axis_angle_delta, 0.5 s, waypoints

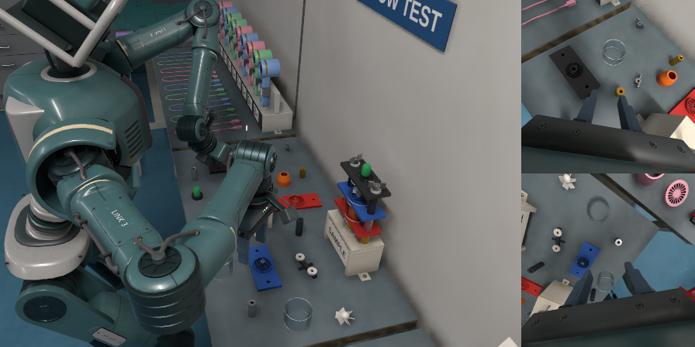R 329 -274 158, 0 0 -100, -71 -71 0, 58. L 361 164 66, 46 39 -80, 64 -77 0, 36. Base. Camera 159 -887 790, 23 78 -58, 96 -27 3

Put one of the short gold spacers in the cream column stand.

right position: 0.0 0.0 0.0
left position: 3.5 -0.2 -0.1; rotation: -0.02 0.02 -1.00 24.5
base: 0.0 0.0 0.0
